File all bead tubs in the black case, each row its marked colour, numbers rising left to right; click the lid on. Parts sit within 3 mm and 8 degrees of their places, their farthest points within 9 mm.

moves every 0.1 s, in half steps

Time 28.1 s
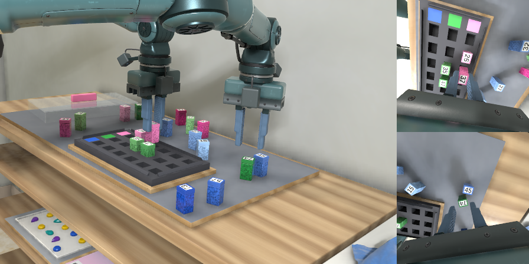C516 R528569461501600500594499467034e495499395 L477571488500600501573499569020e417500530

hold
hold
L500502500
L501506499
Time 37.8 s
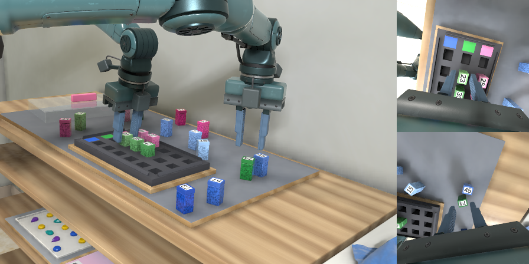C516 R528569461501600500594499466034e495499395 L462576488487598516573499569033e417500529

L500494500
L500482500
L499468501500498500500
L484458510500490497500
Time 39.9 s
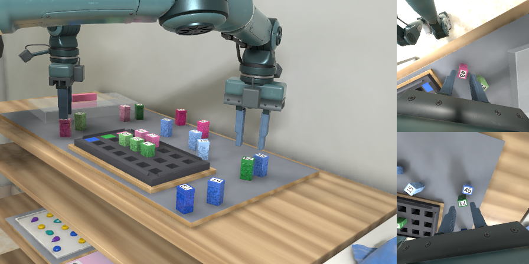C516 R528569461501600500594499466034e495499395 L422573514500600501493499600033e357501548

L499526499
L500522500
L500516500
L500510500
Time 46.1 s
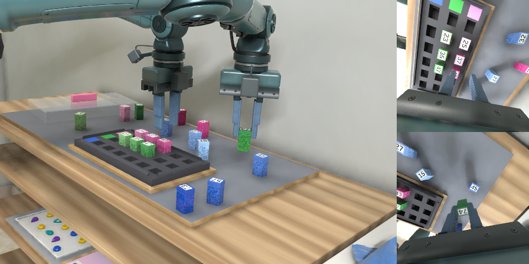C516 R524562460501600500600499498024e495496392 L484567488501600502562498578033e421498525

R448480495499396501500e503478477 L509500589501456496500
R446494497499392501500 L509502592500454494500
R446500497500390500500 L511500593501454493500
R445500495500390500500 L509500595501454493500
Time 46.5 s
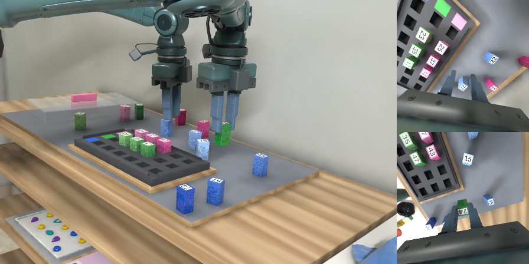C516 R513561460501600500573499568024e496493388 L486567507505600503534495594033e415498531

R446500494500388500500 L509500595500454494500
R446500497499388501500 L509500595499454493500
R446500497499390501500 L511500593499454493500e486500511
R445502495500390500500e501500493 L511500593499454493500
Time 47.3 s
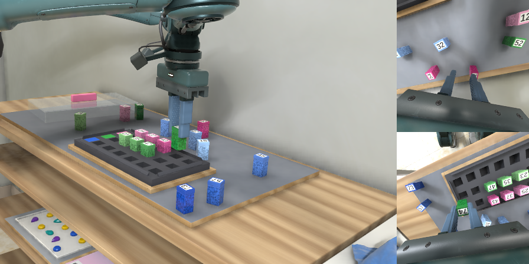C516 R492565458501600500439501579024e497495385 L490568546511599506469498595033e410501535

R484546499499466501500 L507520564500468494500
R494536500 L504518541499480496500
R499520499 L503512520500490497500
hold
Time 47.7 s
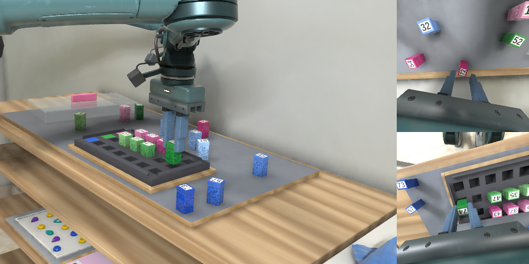C516 R491571458500600499432501573024e497499386 L491571554513599507456500590033e411504534

R500500500503500500500
hold
R500500500500500500500
R500502500 L500502500
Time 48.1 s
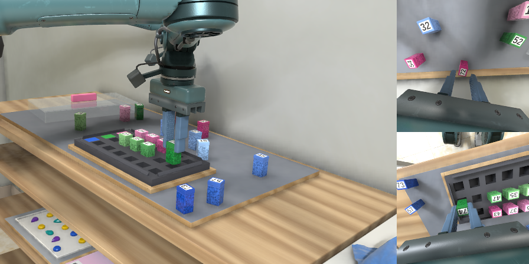C516 R491571458500600500432500573024e497499385 L491571553513599507456499590033e411504534

R500504500 L501504499
R501508499 L500508497
R501512499 L500510497
R501512501 L500512500
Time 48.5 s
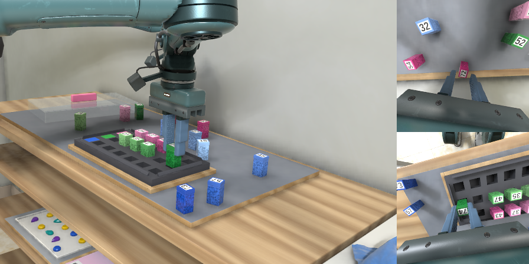C516 R491573458500600500432500573024e497500385 L491573553513599507456499590033e411505534

R501512501 L500512500
R500512500 L500512500
R500516500 L500512500
R500522500 L501512501
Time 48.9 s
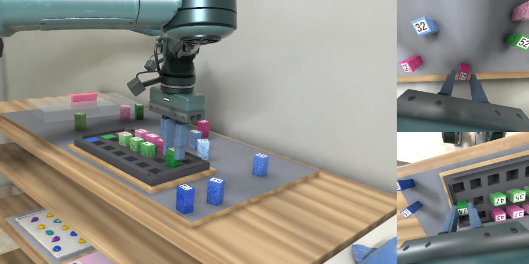C516 R491576458500600500432500573024e497501386 L491575553513599507456499590033e411506534

R500514500 L500512500
R500510500 L500510500
R500510500 L500510500
L500508500
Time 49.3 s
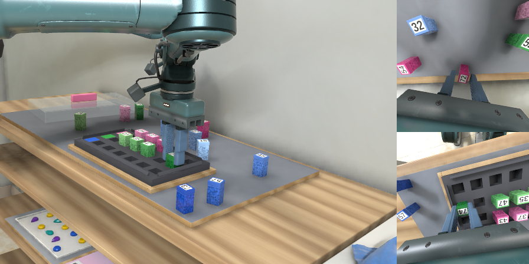C516 R491578458500600500432500573024e497502386 L491577553513599507456499590033e412508534

R500502500
hold
hold
R500500500500500500510 L501500501500500500480
hold
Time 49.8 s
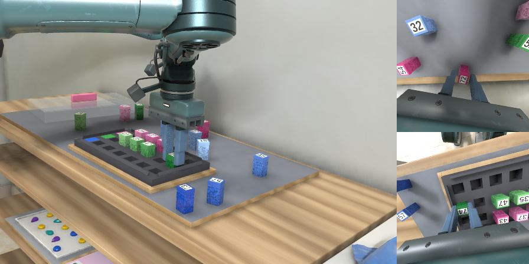C516 R491578458500600500432500573025e497502386 L491578553513599507456499590027e412508534

R500498500 L500502500
hold
hold
R500496500 L500498500
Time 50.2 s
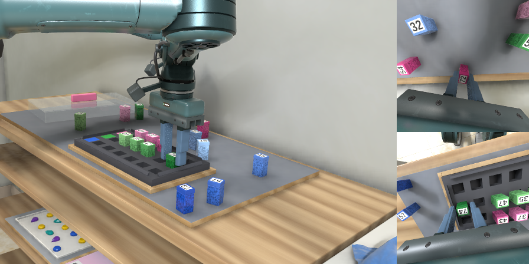C516 R491578458500600500432500573034e497502386 L491578553513599507456499590020e412508534

R500482500 L500480500500500500490
R501466499 L500456497500498500500
R503454489 L501432484499490501500
R504456476500502500500 L503422463497478503500e499452499
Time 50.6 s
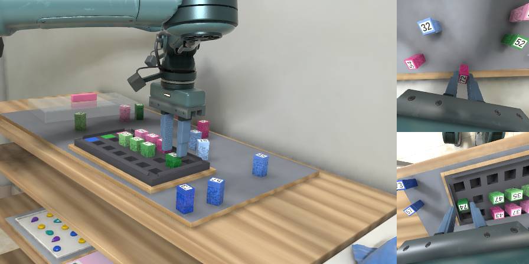C516 R491572457501600500432500573034e498499385 L491570552513599507454500589020e411504534

R509470458500504500500 L506434429496458501500
R510490439500506500500e505486442 L509456401494438503500
R513500428500506500500 L511480383494428506500
R515502424500506500500 L511492377496422504500
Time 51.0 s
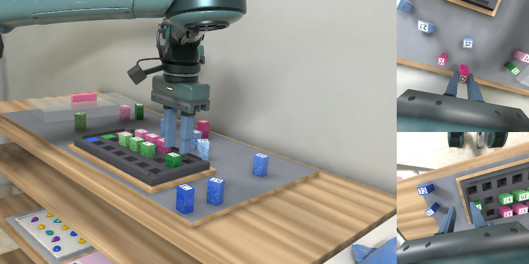C516 R493568446501600500434500575034e498496373 L493560534508599508423501564020e414496532

R516500422500508500500 L508500374497422503500e538484465
R515500424500508500500 L508500374497420503500e544484456
R513508425500506500500 L509500373497420503500e548490449
R513518431500506500500 L509502373500420503500e551492441
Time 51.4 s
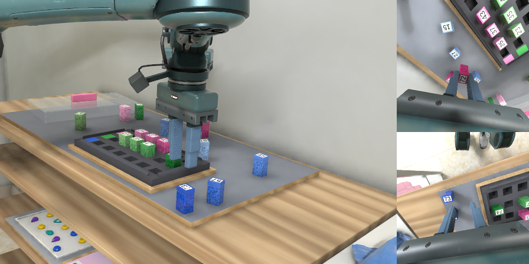C516 R496568430501600501438500579034e497496357 L494560508501600510401500514020e423493523

R510522448 L509500373503422503500e550492434
R506522466499504501500 L511500374504422501500e551496427
R503514483 L509504376504422501500e548502421
L508514380506426500500e547510417
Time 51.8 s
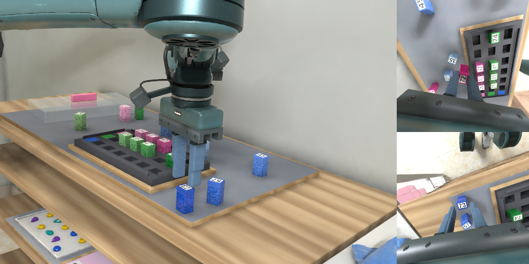C516 R498573422500600500441500580034e496498349 L497560482494599511409499460020e433493508

L506530401506438500500e537518427
L505542428504456499500
L503546463503476500500
L501538487500490500500
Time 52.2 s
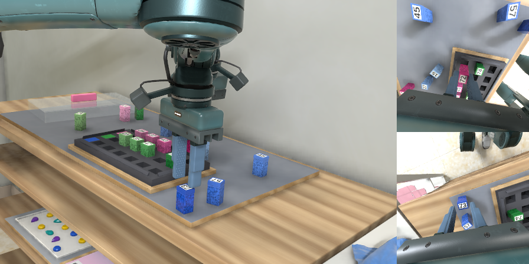C516 R498573422500600500440500580034e496498349 L497568466490599512427501432020e439497496

L501522499
hold
hold
hold
R500502500 L500500503
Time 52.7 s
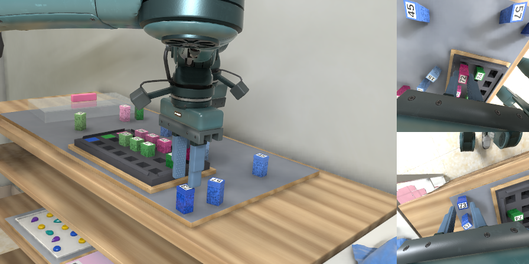C516 R498573422500600500440500580034e496498349 L498570466490599511428501431020e439499495

R500506500 L497506503
R500510500 L497510503
R500512500 L499512501
R500512500 L500512500
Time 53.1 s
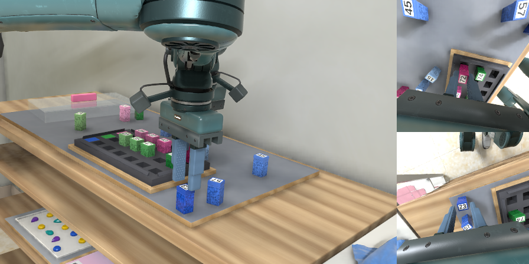C516 R498574422500600500440500580034e496499350 L497572466490599511428501431020e439500496

R500512500 L500512500
R500510500 L500512500
R500510500 L500512500
R500510500 L500512500
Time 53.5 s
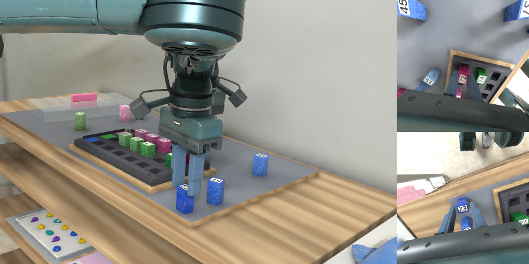C516 R498577422500600500440500580034e496500350 L497575466490599511428501431020e439501496

R500512500 L500512500
R500512500 L500512500
hold
L500504500
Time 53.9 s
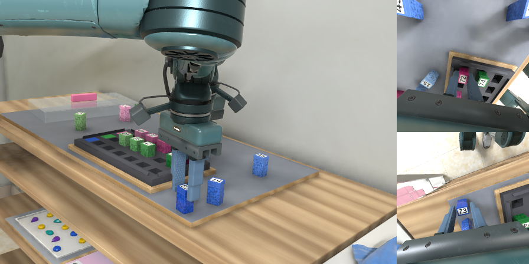C516 R498579422500600500440500580034e496501350 L497577466490599511427501431020e440503496

R500500500
hold
R500500500500500500483 L500500500500500500513
R500502500
L500498500
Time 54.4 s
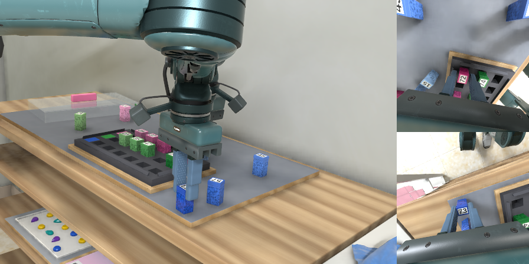C516 R498579422500600500440500580024e496501350 L497577466490599511427501431033e440503495

hold
L500496500
hold
R500502500500500500490 L500496500
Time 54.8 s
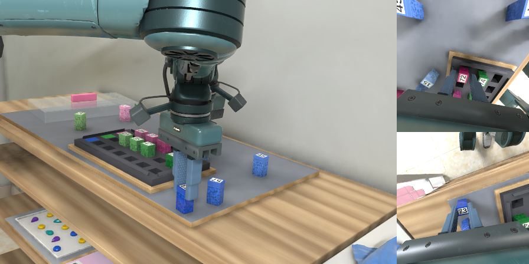C516 R498579422500600500440500580024e496501350 L497576466490599511428501431033e440502496

R500486500 L500486500
R500464500 L500470500
R499436504500512500500 L494458511e494470514
R494422508500528500500 L486456525499500499500e486460531
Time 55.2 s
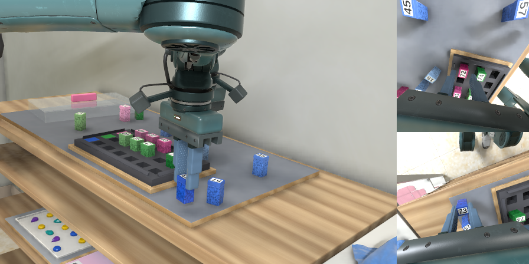C516 R498572422500600500443500582024e496498349 L497571467490599511427501431033e439499497

R490430518500556500500 L474468554e473468558
R487452527500580500500 L460486576497500497500e461480580
R483474534499598501500 L453498595496500499500e447484592
R481490535499606501500e507484538 L450502600496502499500e439484589
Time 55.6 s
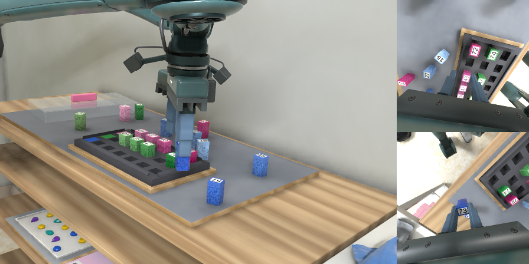C516 R495561427500600500491500600024e496493353 L490567481492599510427501431033e431494512

R481500535500610500500e505486540 L449500602497502497500
R484500535501610499500e504486538 L447500600497500497500
R483500537500612500500 L447500600497500497500
R481500535501610501500 L449500602497500497500
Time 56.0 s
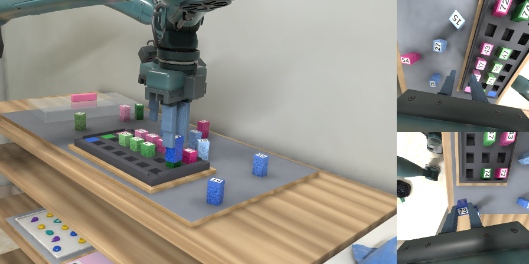C516 R491561435501600500564499577024e497490361 L479567502494600507427501432033e416492528

R480502534501610501500 L449500602497500497500
R481500535500610500500 L449500602496502499500
R483500537500612500500e498486544 L449500602496502499500e423502545
R483500537500610500500 L449502602497500497500e425504538
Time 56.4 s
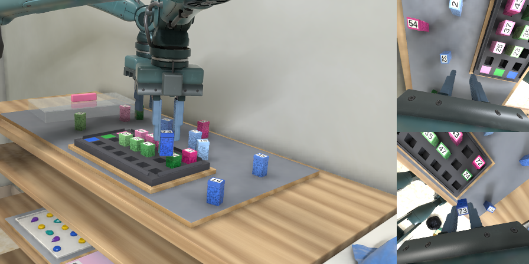C516 R487561442500600500600499509024e497489369 L468567523496600504426500432033e400493540

R481504535500610500500 L449500602497500497500e425504532
R480510534500606500500 L447502600497500497500e431508527
R486524528500590500500 L450506597497500497500e436510521
R490540521500568500500 L451514593497500497500e443514517
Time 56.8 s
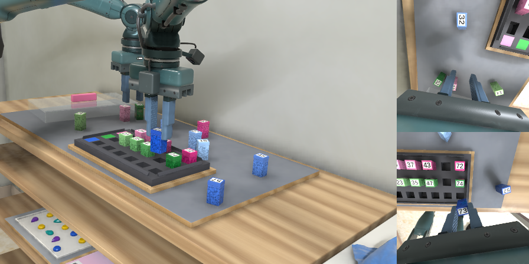C516 R484563449501600500581500441024e497487378 L457568543499600502426501432033e385494546

R494546511500540500500 L463520573
R497540506 L474522551499500499500
R500524500 L489516525
R500510500 L496506510
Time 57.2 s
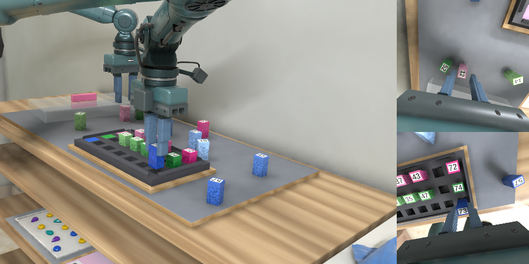C516 R483571451501600500569500428024e497491381 L451571555500600500426500432033e379497547

hold
R500500500500502500500
hold
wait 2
R500502500 L501504499
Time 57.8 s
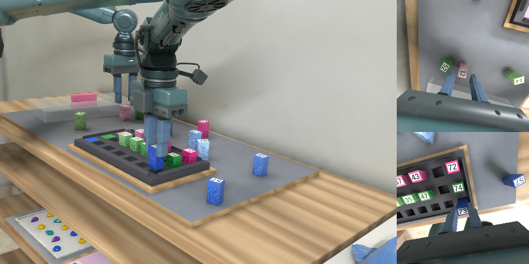C516 R483571451501600500568500427024e497491381 L451572555500600501426500432033e379497547

R500506500 L501508499
R500512500 L500510500
R500512500 L500510500
R500512500 L500512500
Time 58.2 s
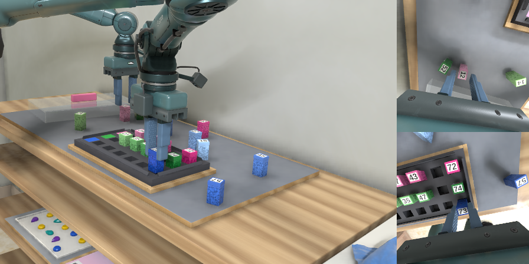C516 R483573451501600500568500427024e497492382 L451573555500600501426500432033e379498547

R500512500 L500512500
R500512500 L500512500
R500512500 L500512500
R500512500 L500512500
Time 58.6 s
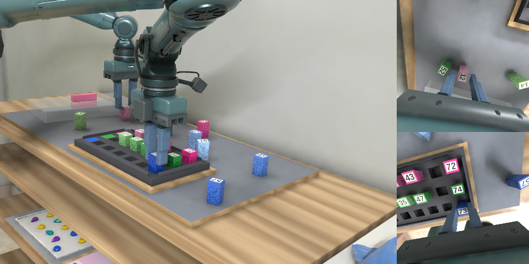C516 R483576451501600500568500427024e497494382 L451576555500600501426501432033e380499547

R500512500 L500512500
R500510500 L500510500
R500506500 L500506500
hold
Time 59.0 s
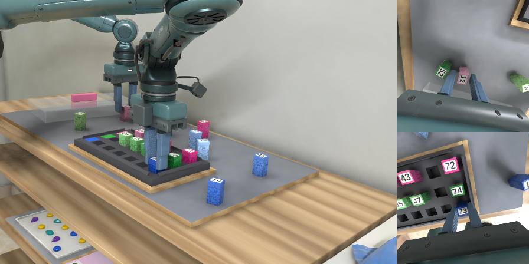C516 R483578451501600500568500427024e497495382 L451578555500600501426500432033e380500547

hold
R500500500500500500510 L500502500500500500480
R500498500
hold
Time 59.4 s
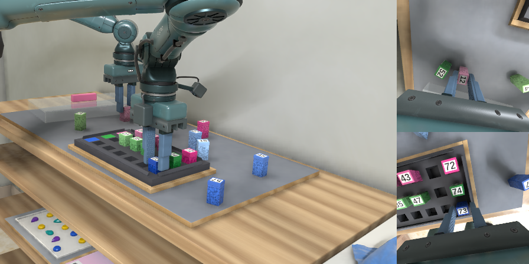C516 R483577451501600500568500427034e497495382 L451578555500600501426500432021e380500547

R500496500
hold
R500494500 L500496500
R500482500 L500478500
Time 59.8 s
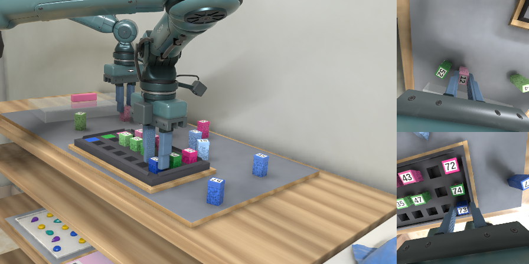C516 R483576451501600500568500427034e497494382 L451578555500600501426500432020e380500547

R500468500 L500456500500502500490
R504458507500494500500 L501432493500514500500
R510458516500488500500 L504424482500530500500e492464497
R518472530500476500500 L507434468500554500500
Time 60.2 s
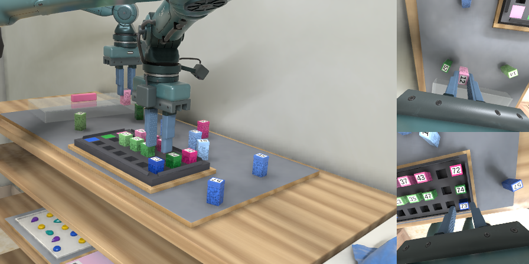C516 R484568453501600500572500431034e497491382 L452564553501600501417501444020e378495547

R527488541500466500500 L509456452500578500500
R532500550500460500500 L512480443500594500500
R535500553500458500500 L513494442500598503500
R535502553500458500500 L512500441500600503500e518496496
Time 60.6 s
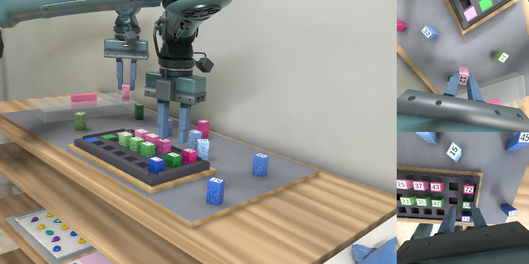C516 R491568463500600500589500454034e496493389 L454560541500600501400500507020e380493547

R535500553500458500500 L513500442500600500500e518496496
R534500554501458499500 L512500443499600499500e518496496
R534500554501458499500 L513500442499600501500e523498494
R535500553501458499500 L512500441499600501500e523500494
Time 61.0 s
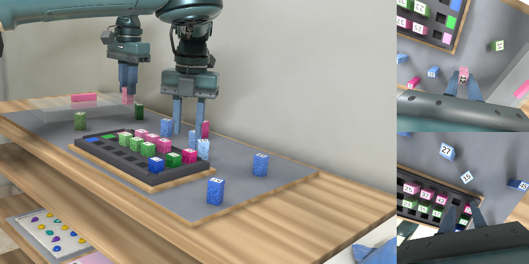C516 R498568474501600500598499483034e493496399 L457560529500600501429499571020e384492546

R535502553500458500500 L512502441500600500500e524498493
R534508551500458500500 L513500442500600500500
R529516547501460499500 L513500442500600500500
R524520535501470499500 L513500442500600500500
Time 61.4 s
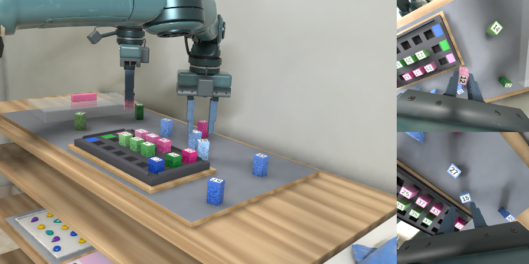C516 R505570484500600500599500511034e488501411 L459560517500600501493499600020e390492544

R515522524501482499500 L512500443500598500500e531500489
R508514511500492500500 L512504443500598500500e534496486
L512512443499594501500
L510530453499578501500
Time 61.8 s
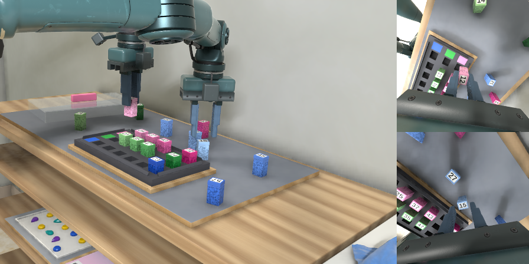C516 R506572486500600500599500517034e485505415 L462562505499600501558500582020e397493541

R500500500501500499500 L507544468500556500500
L504546484499530499500
L500536494499512499500
L500520500
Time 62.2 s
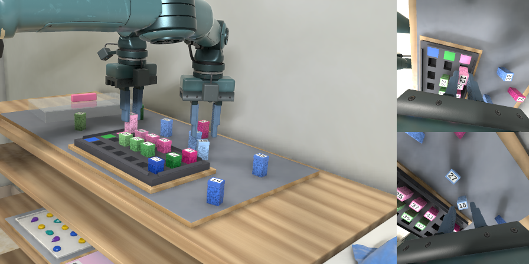C516 R506572486501600500599499517034e485504414 L463570502500600500573500569020e400497540

hold
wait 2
R499502501 L500502500
R499506501 L500506500
R499510501 L499512501
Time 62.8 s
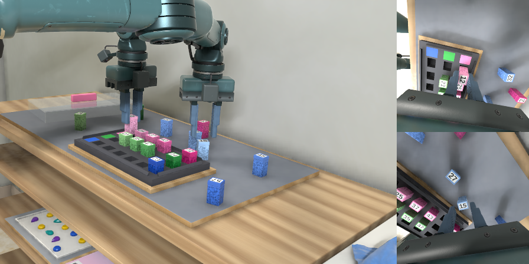C516 R506573486501600500599499517034e485505415 L463571502500600501573500569020e400498540

R500510500 L499512501
R500510500 L500512500
R500512500 L500512500
R500512500 L500512500
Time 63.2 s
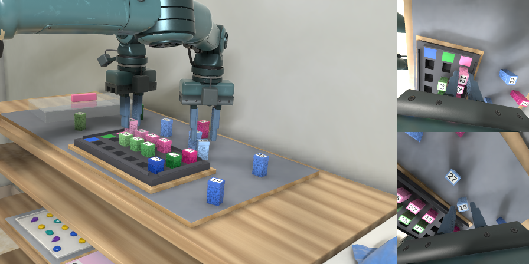C516 R506575486501600500599499517034e485506415 L463574503500600501572500569020e401499540

R500512500 L500512500
R501510501 L500512500
R501512501 L500512500
R500510500 L500512500e507496496
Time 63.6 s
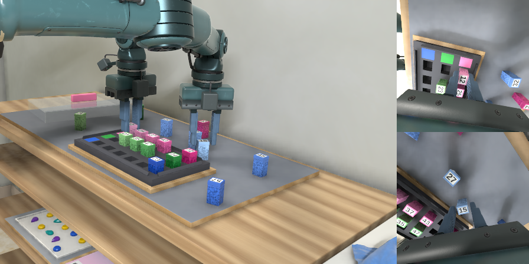C516 R506577486501600500599499517034e485507415 L463576503500600500572500569020e401501540

R499508499 L500510500e507496496
Le500498500
R501502499
hold
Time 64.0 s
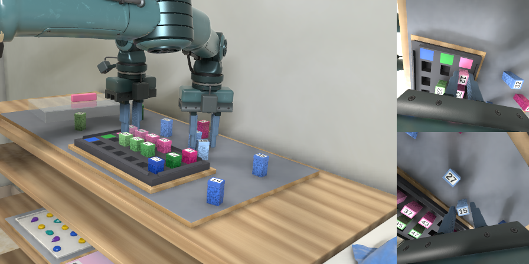C516 R506578486501600500599499517034e485508415 L463577502500600500573500569020e401500540

hold
R500502500500500500483 L500500500500500500513
L500498500
hold
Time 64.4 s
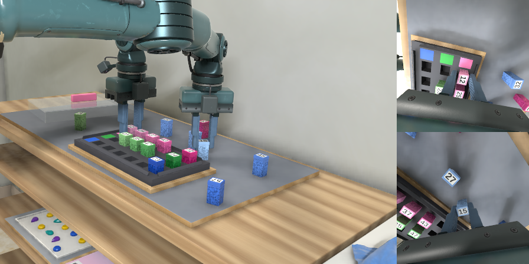C516 R506579486501600500599499517024e485508415 L463577503500600500573500569033e401500540

L500496500
hold
R500498500 L500494500
R500480500500500500490 L500482500
